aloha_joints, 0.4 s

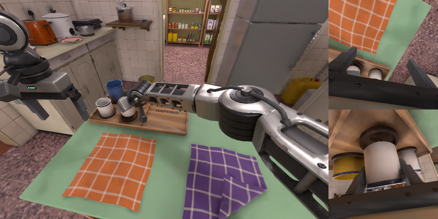R joints 83 -20 -107 45 -98 30 -162, 542 264 71, 41 59 -70, -83 56 0, 66. L joints 125 81 -110 123 102 -99 51, 330 339 198, -1 0 -100, -15 99 0, 110. Torso joints 372. Base. Camera 123 14 452, 74 13 -67, 17 -99 0
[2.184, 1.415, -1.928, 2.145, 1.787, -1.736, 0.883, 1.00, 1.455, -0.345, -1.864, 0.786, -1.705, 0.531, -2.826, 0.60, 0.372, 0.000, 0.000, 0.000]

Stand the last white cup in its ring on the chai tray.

[2.180, 1.412, -1.928, 2.142, 1.785, -1.738, 0.861, 0.97, 1.446, -0.345, -1.870, 0.782, -1.709, 0.527, -2.825, 0.51, 0.372, 0.000, 0.000, 0.000]
